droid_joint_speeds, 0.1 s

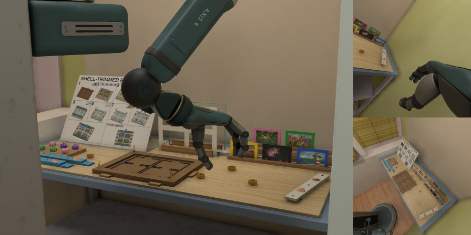R joints 26 77 143 -97 2, 348 -123 1007, 31 -13 -94, 84 -44 33, 54, tips 15 12 125, 21 80 125, 4 82 125. Torso joints 936. Base. Camera -299 -677 1259, 67 72 -19, 73 -68 -1

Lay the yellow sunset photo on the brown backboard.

[-0.41, -1.03, 0.04, 1.63, -0.09, 0.65, 0.000, 0.025, 0.000, 0.000, -0.040, 0.000, 0.000, -0.035, 0.000, 0.000, 0.000, 0.000, 0.00]
